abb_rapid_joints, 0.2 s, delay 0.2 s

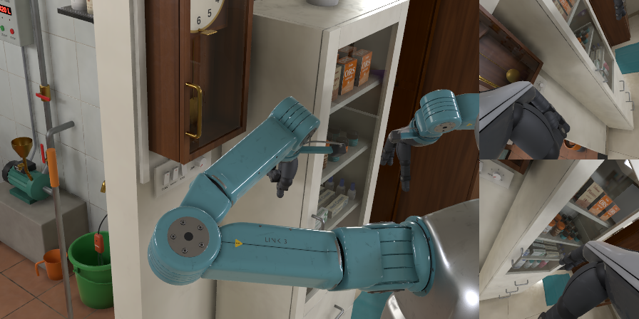R joints 107 9 -89 100 -110 92 -89, 436 36 1413, 0 0 -100, 100 0 0, 96, tips 15 -12 123, 21 106 124, 4 106 125. L joints 47 97 -10 140 94 -84 49, 301 336 1457, 0 0 -100, -100 0 0, 0, tips 22 -44 80, 18 -47 124, 6 -44 74. Torso joints 606. Camera -645 583 2044, 87 -15 -47, -15 -99 5
T_ROB_R: MoveAbsJ [107.3,8.8,-88.7,100.0,-109.8,91.5,-89.3], vmax, fine, tool0;
T_ROB_R: g_MoveTo 96.0;
T_ROB_R: Set_thumb [15.0,-12.0,123.1];
T_ROB_R: Set_index [21.2,105.6,124.3];
T_ROB_R: Set_middle [4.0,106.3,125.3];
T_ROB_L: MoveAbsJ [46.7,97.2,-10.1,140.0,94.1,-84.2,48.6], vmax, fine, tool0;
T_ROB_L: g_MoveTo 0.0;
T_ROB_L: Set_thumb [21.5,-44.3,80.1];
T_ROB_L: Set_index [17.7,-46.6,124.1];
T_ROB_L: Set_middle [6.1,-43.7,74.3];
Set_torso [605.5];

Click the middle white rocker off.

T_ROB_R: MoveAbsJ [108.5,8.7,-88.8,99.8,-108.9,91.5,-89.3], vmax, fine, tool0;
T_ROB_L: MoveAbsJ [44.7,98.1,-7.2,139.6,95.2,-84.0,48.3], vmax, fine, tool0;
T_ROB_L: Set_thumb [21.7,-44.8,80.0];
T_ROB_L: Set_index [17.5,-47.7,124.9];
T_ROB_L: Set_middle [6.4,-43.3,74.7];
Set_torso [565.8];
